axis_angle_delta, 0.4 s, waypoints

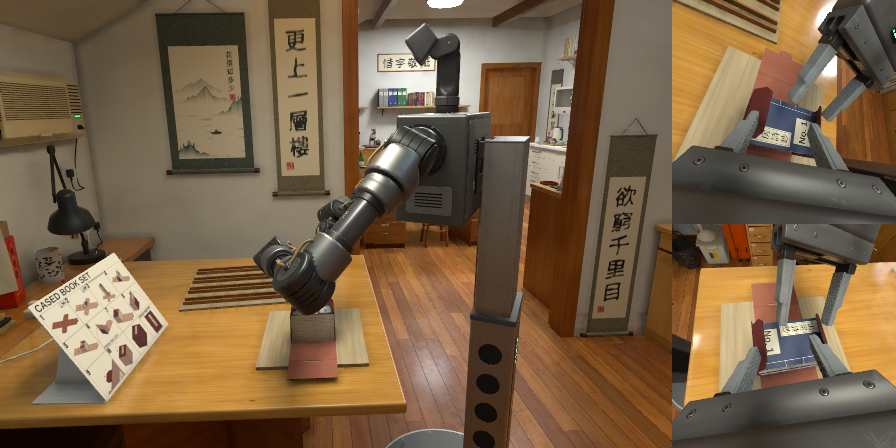R 405 103 157, -16 69 -71, 85 46 25, 68. L 420 165 156, 17 -68 -71, -85 -47 25, 68. Base. Camera -242 1252 706, 44 -86 -25, -89 -45 -2

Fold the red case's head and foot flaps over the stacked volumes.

right position: 1.0 0.6 -1.7; rotation: -0.18 0.97 0.13 4.1; gripper: 6.8
left position: -1.1 -0.5 -1.6; rotation: 0.14 -0.99 0.03 3.8; gripper: 6.8
base: 0.0 0.0 0.0
